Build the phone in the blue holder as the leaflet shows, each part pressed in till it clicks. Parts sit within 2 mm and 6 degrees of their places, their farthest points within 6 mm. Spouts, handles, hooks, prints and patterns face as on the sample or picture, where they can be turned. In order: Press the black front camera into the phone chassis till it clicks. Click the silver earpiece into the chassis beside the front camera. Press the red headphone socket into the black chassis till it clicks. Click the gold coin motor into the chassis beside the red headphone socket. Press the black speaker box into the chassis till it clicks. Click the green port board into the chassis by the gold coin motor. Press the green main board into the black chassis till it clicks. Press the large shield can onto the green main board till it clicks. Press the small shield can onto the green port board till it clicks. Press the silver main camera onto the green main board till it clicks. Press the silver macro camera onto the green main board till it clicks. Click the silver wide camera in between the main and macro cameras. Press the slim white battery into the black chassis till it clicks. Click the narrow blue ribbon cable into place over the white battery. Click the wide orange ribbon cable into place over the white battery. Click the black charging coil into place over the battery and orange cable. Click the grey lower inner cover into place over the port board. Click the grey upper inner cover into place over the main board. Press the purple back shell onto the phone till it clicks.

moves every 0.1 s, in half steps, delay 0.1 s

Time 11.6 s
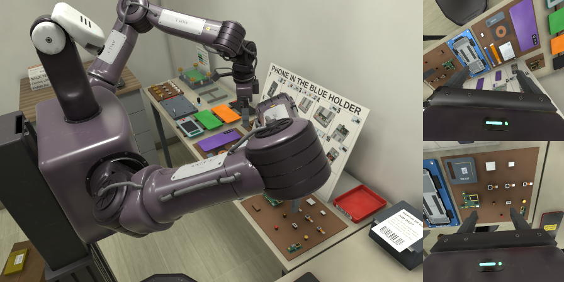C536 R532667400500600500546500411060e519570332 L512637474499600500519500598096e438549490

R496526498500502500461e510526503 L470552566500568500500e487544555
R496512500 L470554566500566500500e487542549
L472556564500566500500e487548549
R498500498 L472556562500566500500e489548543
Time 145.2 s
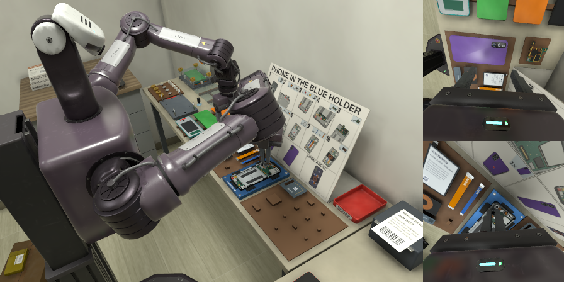C536 R528673456500600500595500469007e513582386 L501659500500600500589500546081e430565507

R498508496
R500510496
R500508498
hold
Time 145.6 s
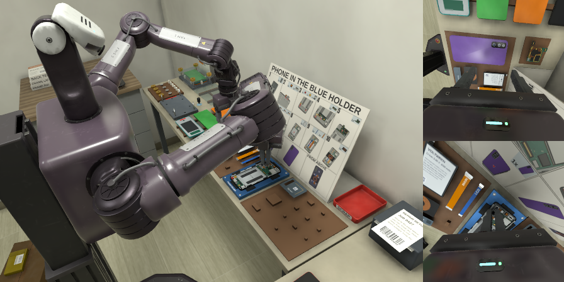C536 R528675456500600500595500469007e513583386 L501659499500600500589500546081e430565507

R498500498500498500510
R498500498500498500505
hold
hold
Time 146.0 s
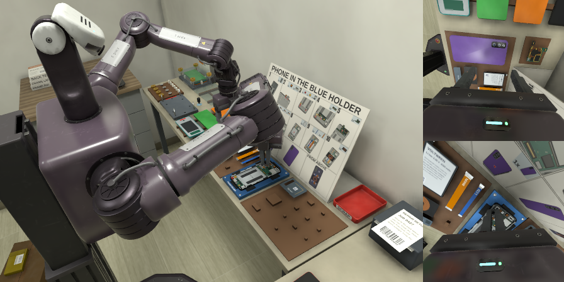C536 R528675456500600499595500470009e513583386 L501659499500600500589500546081e431565507

R500500496
R500496496
R498492496
R492492498
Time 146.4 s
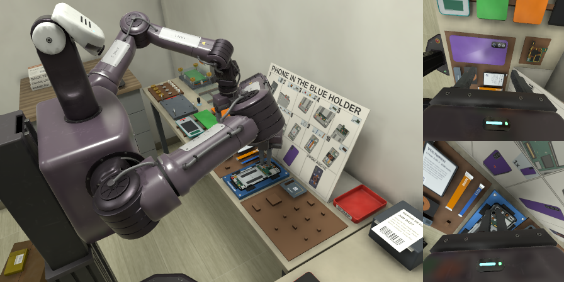C536 R528675456500600499595500470012e513583386 L501659500500600500589500546081e431565507

R484496501
R488502501
R494506498
R498510496
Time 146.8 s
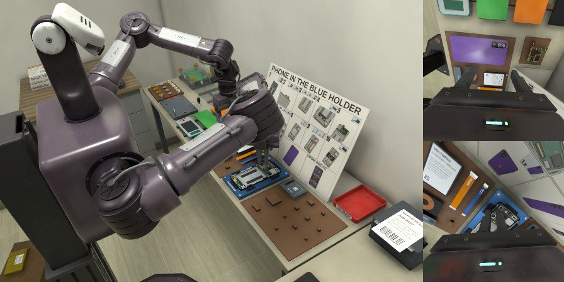C536 R526675457500600499595500470012e513583386 L501659499500600500589500546081e430565507

R500514496
R500522496
R500528496
R500528496
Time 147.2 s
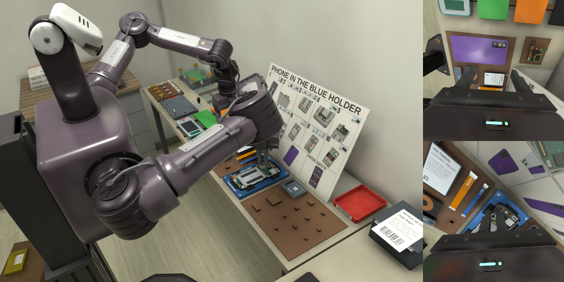C536 R526675457501600500595499470011e513584387 L501659499500600500589500546081e431565507

R498528496500500502500
hold
hold
R498512496e498502504 L509508487
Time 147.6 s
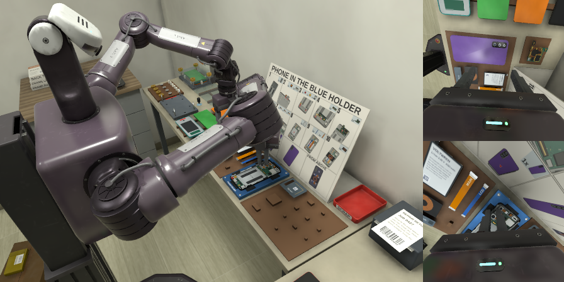C536 R526675457501600500595500470011e513584387 L501659499500600500589500545081e431565507

R498500496e498496502 L518522471
R498492496e498492500 L527536454
R500486494500500500540e498490498 L531546442
R507478476500494500540e507488484 L525544446e545536487
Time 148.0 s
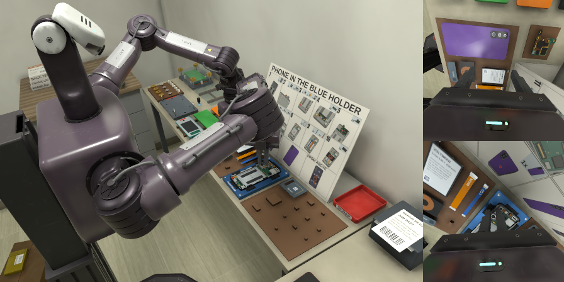C536 R526674457500600500595500470012e513582387 L506666493499600500589501546081e436567505

R513472455500486500540 L516534461e534540496
R524466434502476500540 L509522477
R533464418500470500538 L505512488
R537466410500468500500
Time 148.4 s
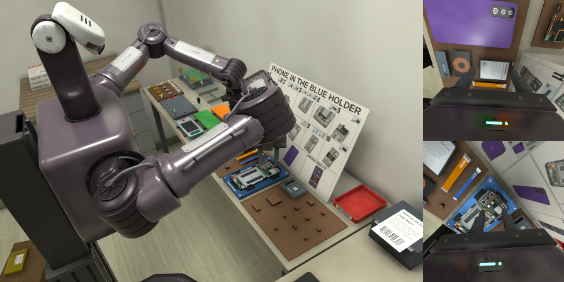C536 R531667443500600500599500486052e518576373 L510673485499600500589501546081e443574504

R537470408500466500500
R537474410500466500500e506472428
R537480410498466500500
R537486410498468500500
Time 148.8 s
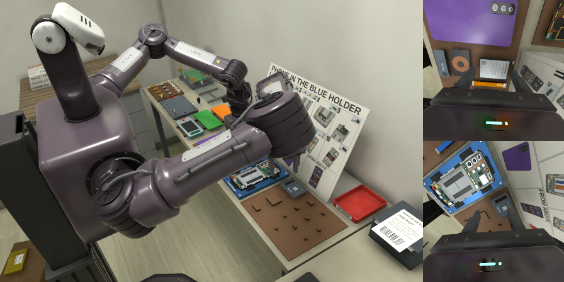C536 R539662426500600500600500509061e520571359 L510673485500600500589500546081e443574504

R537490410500468500500
R537496410500466500500
R535500414498468500500e493492446
R528502430498474500500e492492462
